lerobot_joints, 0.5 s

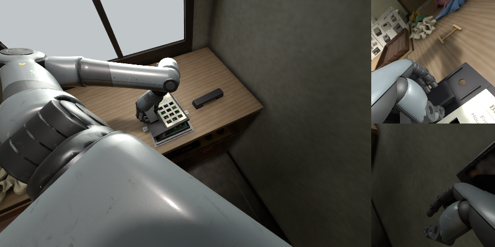R joints -43 37 49 136 69 -76 -9, 300 -520 193, 0 0 -100, 100 0 0, 7, tips 17 30 124, 25 63 125, 6 44 75, -13 40 67. L joints 11 83 -33 133 85 -112 -154, 311 368 98, -1 0 -100, 90 -44 -1, 34, tips 17 -21 123, 26 -72 124, 6 -72 125, -15 -71 121. Torso joints 689. Base. Head 34 60. Camera 105 38 627, 41 28 -87, 56 -83 0
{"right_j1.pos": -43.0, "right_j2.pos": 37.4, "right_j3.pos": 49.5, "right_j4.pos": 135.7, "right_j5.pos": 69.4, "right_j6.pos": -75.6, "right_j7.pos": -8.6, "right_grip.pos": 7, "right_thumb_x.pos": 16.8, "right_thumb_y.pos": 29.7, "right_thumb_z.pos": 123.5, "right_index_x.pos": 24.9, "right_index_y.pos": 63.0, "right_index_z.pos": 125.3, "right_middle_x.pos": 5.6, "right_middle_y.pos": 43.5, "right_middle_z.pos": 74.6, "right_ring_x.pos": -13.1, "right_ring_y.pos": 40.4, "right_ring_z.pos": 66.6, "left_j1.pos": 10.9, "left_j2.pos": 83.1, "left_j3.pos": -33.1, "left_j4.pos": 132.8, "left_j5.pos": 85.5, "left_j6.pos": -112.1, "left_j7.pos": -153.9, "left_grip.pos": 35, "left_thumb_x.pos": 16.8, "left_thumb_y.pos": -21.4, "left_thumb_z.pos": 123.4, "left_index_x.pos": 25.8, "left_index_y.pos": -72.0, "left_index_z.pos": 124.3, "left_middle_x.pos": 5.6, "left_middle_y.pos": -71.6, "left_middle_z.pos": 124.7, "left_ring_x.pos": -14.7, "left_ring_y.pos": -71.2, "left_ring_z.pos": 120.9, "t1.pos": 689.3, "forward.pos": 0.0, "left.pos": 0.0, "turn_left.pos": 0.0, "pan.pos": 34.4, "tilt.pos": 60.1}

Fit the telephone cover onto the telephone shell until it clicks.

{"right_j1.pos": -42.9, "right_j2.pos": 37.6, "right_j3.pos": 49.5, "right_j4.pos": 135.5, "right_j5.pos": 69.5, "right_j6.pos": -75.6, "right_j7.pos": -8.6, "right_grip.pos": 8, "right_thumb_x.pos": 16.9, "right_thumb_y.pos": 29.6, "right_thumb_z.pos": 123.6, "right_index_x.pos": 25.1, "right_index_y.pos": 63.5, "right_index_z.pos": 125.1, "right_middle_x.pos": 5.6, "right_middle_y.pos": 43.5, "right_middle_z.pos": 74.7, "right_ring_x.pos": -13.2, "right_ring_y.pos": 40.4, "right_ring_z.pos": 66.4, "left_j1.pos": 15.9, "left_j2.pos": 81.6, "left_j3.pos": -40.4, "left_j4.pos": 132.3, "left_j5.pos": 82.0, "left_j6.pos": -111.0, "left_j7.pos": -155.1, "left_grip.pos": 20, "left_thumb_x.pos": 18.4, "left_thumb_y.pos": -52.6, "left_thumb_z.pos": 113.4, "left_index_x.pos": 24.9, "left_index_y.pos": -57.7, "left_index_z.pos": 121.0, "left_middle_x.pos": 5.6, "left_middle_y.pos": -59.6, "left_middle_z.pos": 121.4, "left_ring_x.pos": -13.7, "left_ring_y.pos": -65.1, "left_ring_z.pos": 119.3, "t1.pos": 688.5, "forward.pos": 0.0, "left.pos": 0.0, "turn_left.pos": 0.0, "pan.pos": 34.3, "tilt.pos": 60.1}
